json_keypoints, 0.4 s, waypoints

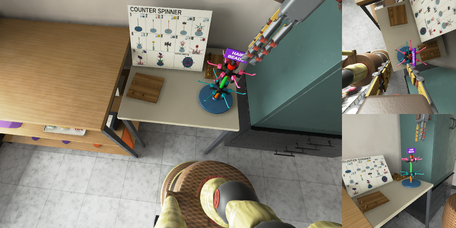R 439 59 405, 2 17 -98, 99 -12 0, 50. Base. Camera 32 206 732, 41 10 -91, 24 -97 0
{"arm": {"points": [436.7, 38.1, 523.6, 404.0, 63.3, 405.6, 473.5, 54.7, 405.3]}, "base": [0.0, 0.0, 0.000]}

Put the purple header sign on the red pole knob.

{"done": true}
